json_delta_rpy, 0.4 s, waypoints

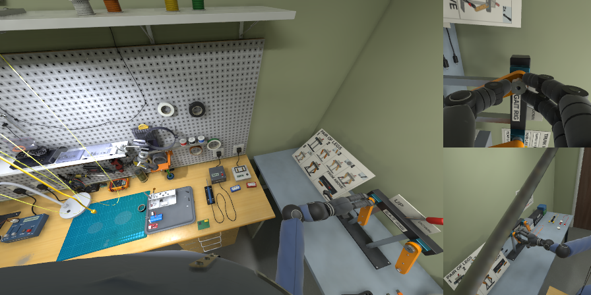R 615 -513 273, 48 -87 -6, 0 -7 100, 15, tips 0 -20 177, 15 17 177, -15 18 178. Base. Camera 130 21 959, 65 22 -73, 32 -95 0

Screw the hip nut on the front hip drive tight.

{"arm": {"position": {"x": 0.2, "y": 0.3, "z": 2.1}, "rotation": {"roll": 28.0, "pitch": -39.2, "yaw": -13.0}, "grip": 0.00, "thumb": {"thumb_x": 0.0, "thumb_y": 8.5, "thumb_z": -3.3}, "index": {"index_x": 0.0, "index_y": -2.4, "index_z": -0.3}, "middle": {"middle_x": 0.0, "middle_y": -3.9, "middle_z": -1.0}}}
